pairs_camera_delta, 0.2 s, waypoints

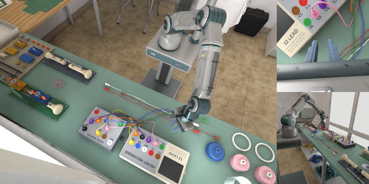R 175 184 812, -32 58 75, -38 -81 46, 22. Base. Camera 958, 5 -51 -86

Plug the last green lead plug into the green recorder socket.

position x=+57 y=-40 z=+25 rotation rx=+5.1 ry=+26.3 rz=+2.2
